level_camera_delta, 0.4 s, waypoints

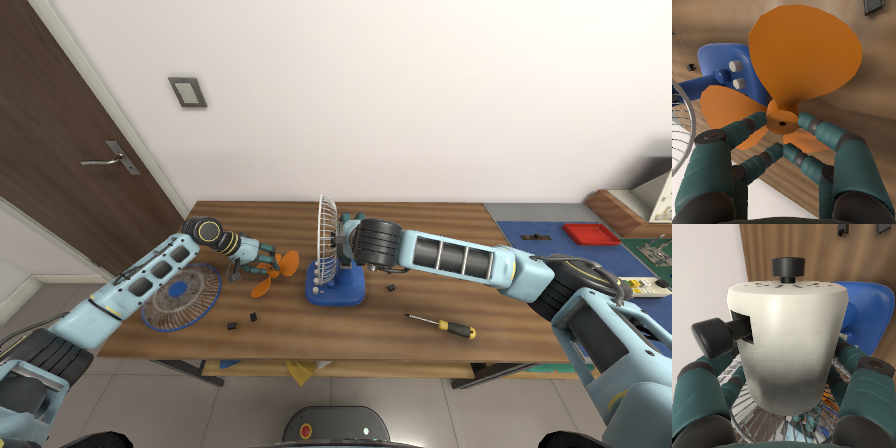R 35 444 363, -14 75 65, -1 66 -75, 81, tips 19 -46 131, 19 51 131, -19 51 131, -19 -47 131. L -198 578 372, 50 86 14, -87 50 1, 29, tips 18 20 131, 19 -24 131, -19 -6 127, -19 5 126. Base. Head 0 47. Camera 680, 0 73 68, 100 0 0

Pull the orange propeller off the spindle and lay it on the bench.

R502499499500500499486t500539493i499438481m498440484r499557481 L467544504544564544485t500486495i500525491m500509495r500492496 B501501500
